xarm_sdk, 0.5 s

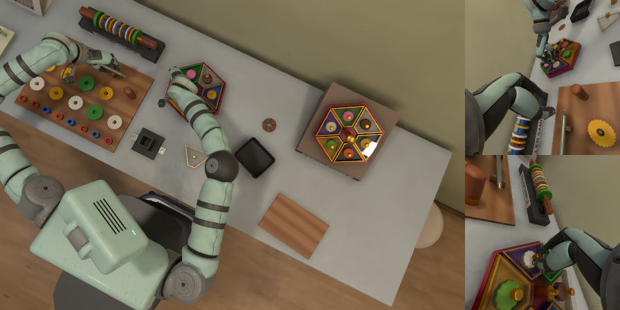R 624 129 64, 1 -1 -100, 71 71 0, 1, tips 13 31 104, 13 50 105, 6 37 53. L 541 324 151, 0 0 -100, -69 72 0, 11, tips 13 -22 105, 13 -57 106, 6 -36 62. Base. Camera 302 -224 1279, 15 5 -99, 46 -89 2
right.set_servo_cartesian([623.9, 129.5, 63.8, 179.8, 0.8, 134.9])
right.set_gripper_position(7)
right.move_thumb(12.7, 30.6, 104.2)
right.move_index(13.1, 50.4, 105.0)
right.move_middle(5.7, 37.2, 53.0)
left.set_servo_cartesian([540.8, 324.2, 151.5, -179.9, 0.0, -136.3])
left.set_gripper_position(121)
left.move_thumb(12.8, -22.3, 104.7)
left.move_index(12.8, -56.7, 105.9)
left.move_middle(5.6, -36.0, 62.2)
base.move(0.0, 0.0, 0.0)

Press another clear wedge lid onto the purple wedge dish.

right.set_servo_cartesian([624.9, 129.5, 62.9, 180.4, 0.8, 135.1])
right.set_gripper_position(0)
right.move_thumb(13.2, 36.5, 102.2)
right.move_index(14.1, 44.4, 102.9)
right.move_middle(5.7, 37.2, 52.9)
left.set_servo_cartesian([544.0, 324.7, 149.7, -180.0, -0.1, -136.3])
left.set_gripper_position(124)
left.move_thumb(13.0, -21.7, 104.7)
left.move_index(12.8, -56.5, 105.8)
left.move_middle(5.6, -36.1, 62.4)
base.move(-0.1, 0.1, 0.0)
